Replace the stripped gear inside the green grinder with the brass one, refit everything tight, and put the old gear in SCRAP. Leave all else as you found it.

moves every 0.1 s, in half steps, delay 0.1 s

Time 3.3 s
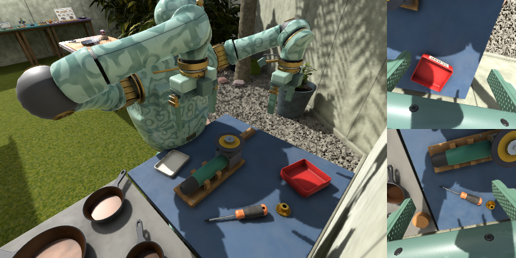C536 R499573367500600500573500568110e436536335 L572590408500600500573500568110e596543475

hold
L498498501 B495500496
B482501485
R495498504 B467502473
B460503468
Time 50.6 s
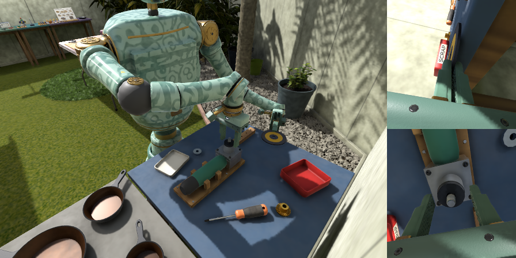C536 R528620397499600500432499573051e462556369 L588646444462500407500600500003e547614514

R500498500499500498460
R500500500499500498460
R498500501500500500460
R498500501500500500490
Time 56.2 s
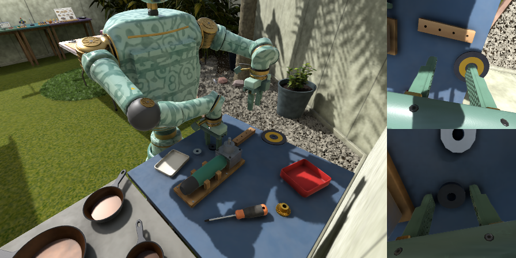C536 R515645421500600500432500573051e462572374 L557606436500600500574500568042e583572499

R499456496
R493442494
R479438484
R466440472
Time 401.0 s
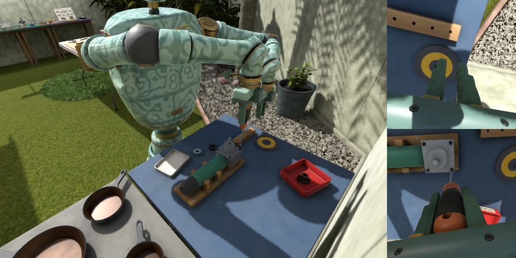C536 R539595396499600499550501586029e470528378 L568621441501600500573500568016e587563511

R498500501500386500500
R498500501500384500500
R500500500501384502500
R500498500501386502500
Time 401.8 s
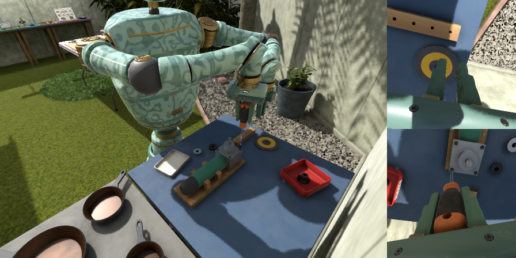C536 R539595396501600500405501533029e469544374 L567621441501600500573500568016e587563511

R501498502500384500500
R499498503500384500500
R498500501500386500500
R498500501500384500500
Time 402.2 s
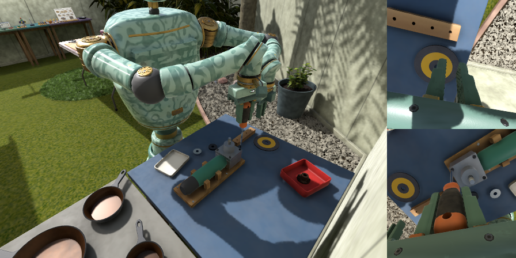C536 R539595396501600500415501448029e470552375 L568621441501600500573500568016e587563511

R498500501500382500500
R499498503500384500500
R498498501500384500500
R498500501500388500500
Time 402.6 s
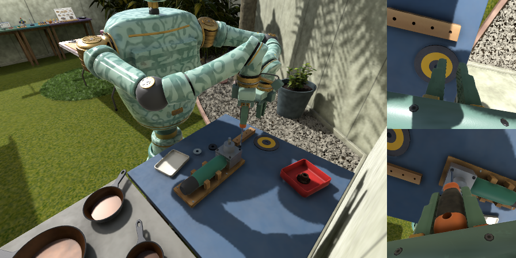C536 R538595397500600501487501401029e471558377 L568621441501600500573500568016e587563511

R498500501500406500500e505514507
R498498501500430500500e501496497
R498498501500464500500
R498500501500490500500
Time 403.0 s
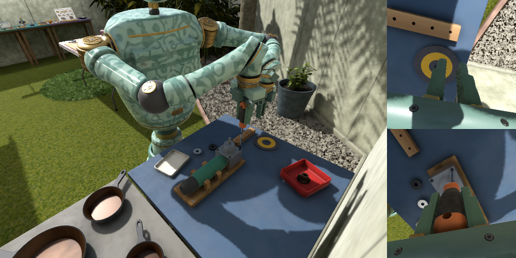C536 R538595396500600501548501413029e471561378 L568621441501600500573500568016e587563511

hold
hold
R501500502500500500500
R501502502
R500508500
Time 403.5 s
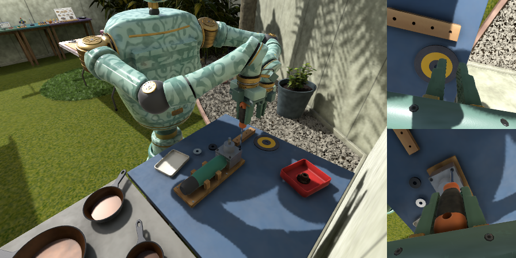C536 R538596397500600501550501413029e471561378 L568621441501600500573500568016e587563511

R500512500500504500500
R498510501500524500500
R499506503502550499500
R500504500502576499500
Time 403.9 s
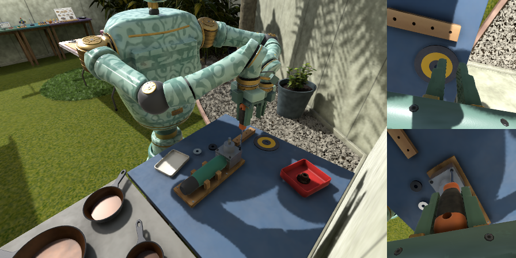C536 R538597397500600500538500408030e471562378 L567621441501600500573500568016e587563511

R501504502500594500500
R501504502500602500500
R501506502502602499500
R500506500502604499500
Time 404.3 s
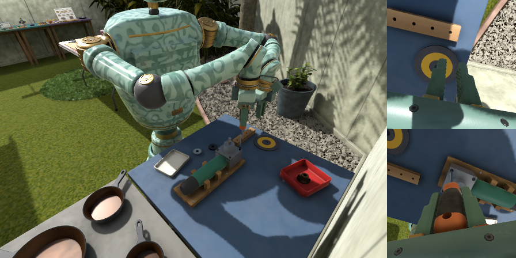C536 R538597396500600500469500405029e470556376 L567621441501600500573500568016e587563511

R501506502500604500500
R501506502500604500500
R501506502499606498500
R500506500501606497500
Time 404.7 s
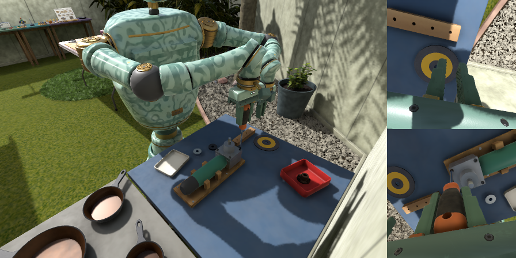C536 R538597396500600500411500455029e470549374 L567621441501600500573500568016e587563511

R502506499501604497500
R502506499500606500500
R502506499500604500500
R502506499499588498500
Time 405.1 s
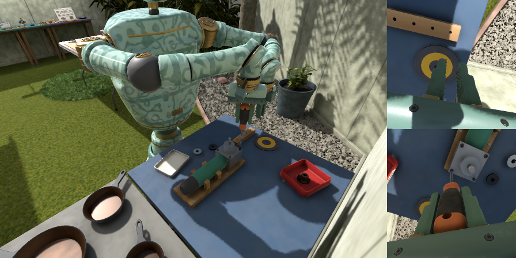C536 R539597396500600499405500531029e470543374 L567621441501600500573500568016e587563511

R500506500499564498500
R500506500499538498500
hold
hold
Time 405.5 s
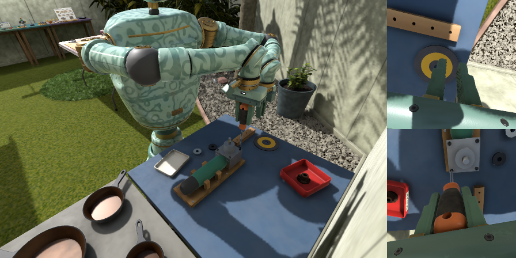C536 R539597397500600499423501563029e470539375 L567621441501600500573500568016e587563511

R502506499502498499500
R502506499502492499500
R500498500499492498500
R500488500499496498500
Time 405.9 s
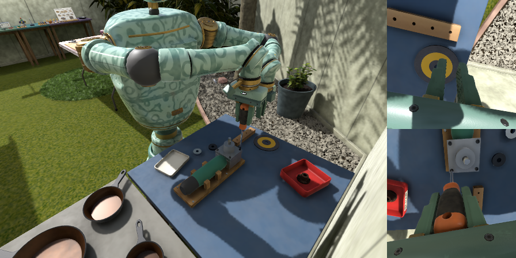C536 R539597396500600499421500561029e470539375 L567621441501600500573500568016e587563511

R500484500
R500488500
hold
hold
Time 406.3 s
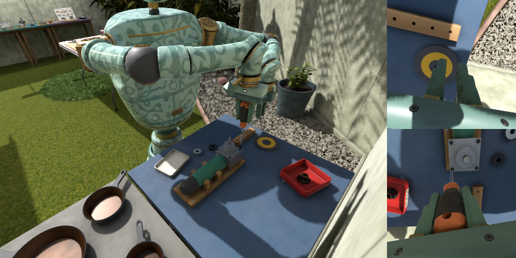C536 R539595396501600499420501560029e469538374 L567621441501600500573500568016e587563511

hold
R498488501500516500500
R498476501500534500500 L497498499501498502528
R498462501501556497500 L492490490504492505500
R501452502505574492500 L488478479507482508500
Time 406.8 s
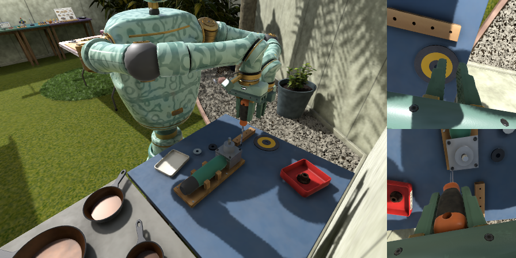C536 R539592396501600499428501570029e469535375 L567621441500600500573500569022e587563511

R500466504512566476500 L476462460514466516500
R500486511519550459500 L466446442518450525500
R499510515522534443500 L460440434517446530500
R502528523519526431500 L460438432516444530500
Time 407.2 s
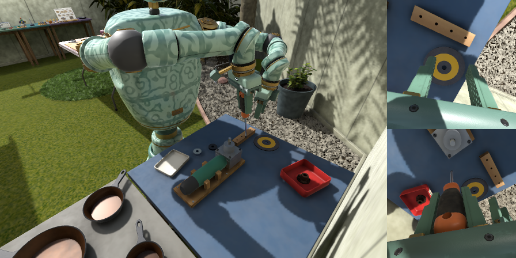C536 R539585397519598504469502595029e461529369 L563613433487599508553500585044e588559499

R506538534517518430500 L463442435511446530500
R509544541514514433500e442628470 L466446438507450530500
R513542540510514441500e454656491 L468454442502456529500
R511534530508512452500e466642511 L466464449501462525500
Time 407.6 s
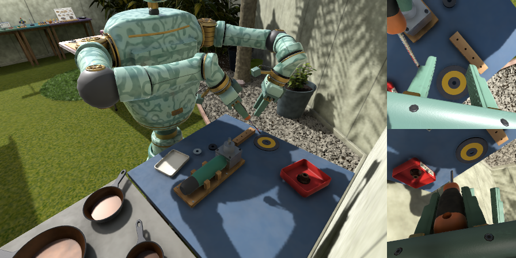C536 R541595405569572508487501599029e443557358 L554599416459591505511500599044e587553485

R507520519503508469500 L469486462500472517500
L475506477498482511500
R501502502 L477520489498492505500
L477530496
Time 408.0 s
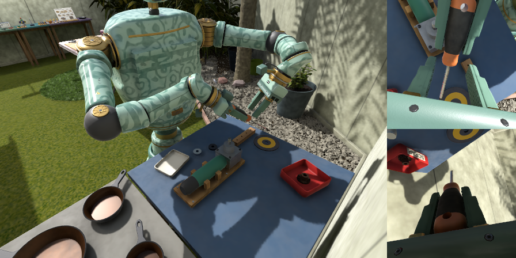C536 R542598407581558506493501600029e440568360 L548597409448586496493500600044e586555483

L480530499
L485522501500500500500
L492510501
L498504501500500500460
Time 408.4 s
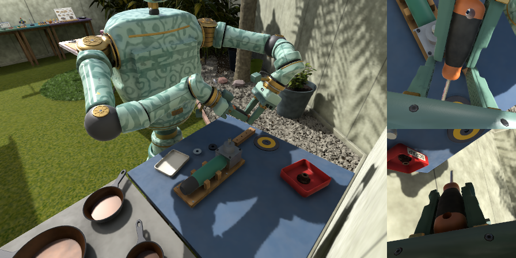C536 R542599407581558506492501600029e440569360 L544603409448585496492500600044e585559482

L500500500500500500460
L500498500500500500474
hold
hold
hold
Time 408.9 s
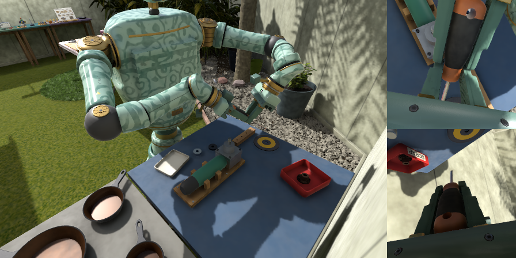C536 R542599407581558506493501600029e440569360 L544603408448585496492500600023e585559482

R499500503500500500522
hold
hold
hold
R496498500
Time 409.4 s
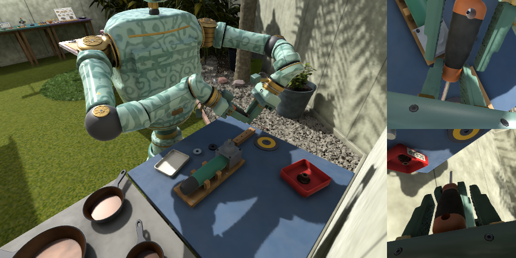C536 R542599408581558506493501600051e441569360 L544603408448585496491500600023e585559482

R489492498
R478482498
R463472499
R449466495498498501500
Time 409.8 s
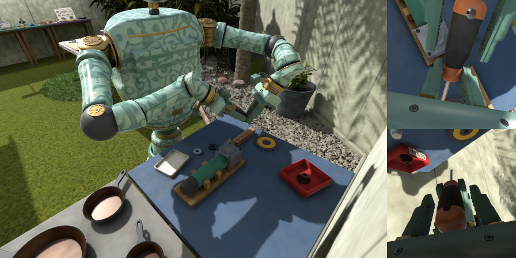C536 R539596407581558506493501600051e439568359 L544603408448585496492500600023e585559482

R440468494498496505500
R435474492496492512500 L499500503499500496500
R427490489491484522500 L503502501501500485500
R419506483485476533500 L507502502503500469500
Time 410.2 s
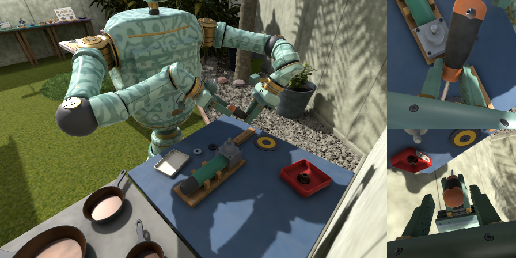C536 R525590406577563508488503599051e429560354 L544604409450586495491500600023e585559482

R413522477481470546500 L511504502506500447500
R407530475477464553500 L513504501505500434500e490458457
R404532472476462556500 L513502501504500443500
R403532468477460558500 L510500503502500461500
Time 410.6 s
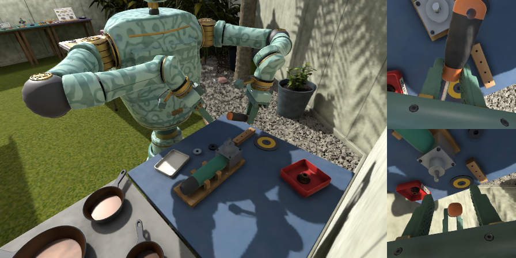C536 R503596400545589511459509591051e420541352 L547605409492600499491500600023e584550474

R402530466475460558500 L505498502502500482500
R409526468478464555500 L501498502500500496500
R431518476482472543500
R453512483487482528500
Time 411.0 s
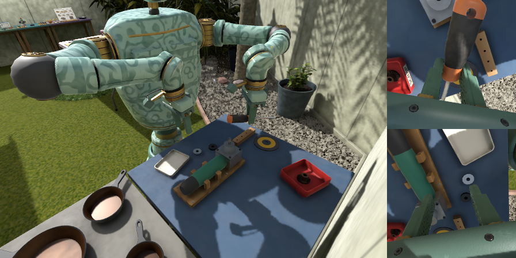C536 R486601394509599504436503577051e421534352 L547604409500600500491500600023e583548472

R478506491495492515500
hold
hold
L500500500
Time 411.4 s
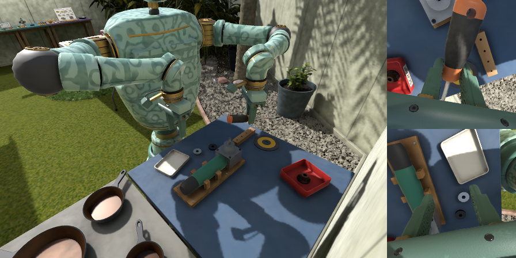C536 R482602392500600500432500573051e423532353 L547604409500600500491500600023e583548472

hold
hold
R499500503
hold
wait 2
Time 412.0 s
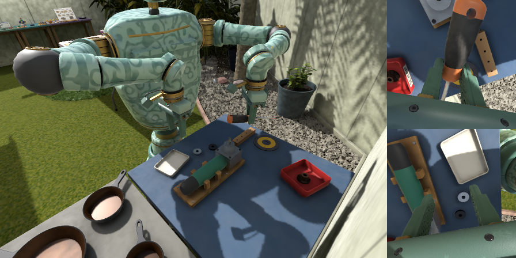C536 R482602392500600500432500573051e423532353 L548605409500600500491500600023e583548472

B501498494
B502492480
B503486463
B505481449
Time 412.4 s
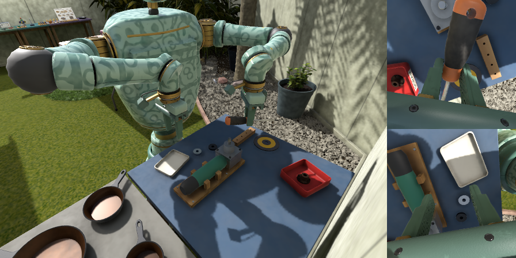C536 R477602390500600500435500576051e419532353 L544605404500600499495501600023e582548467

B506477440
B505476436
B505476438
B505479445
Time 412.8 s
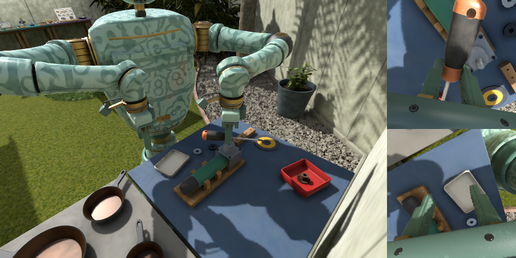C536 R453602379500600501450500587051e391532353 L521605380500600500514500599023e571548438

B504484457
R503500501498498501500 B502490473
hold
hold
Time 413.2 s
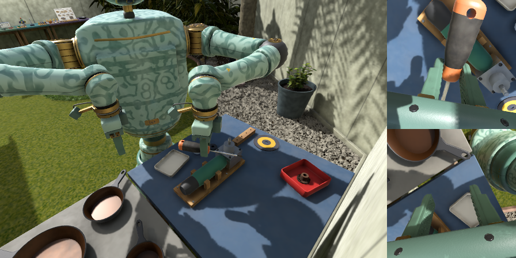C536 R437603375500600500460500592051e370532357 L505605368500600500525500597023e560548416

hold
hold
hold
hold
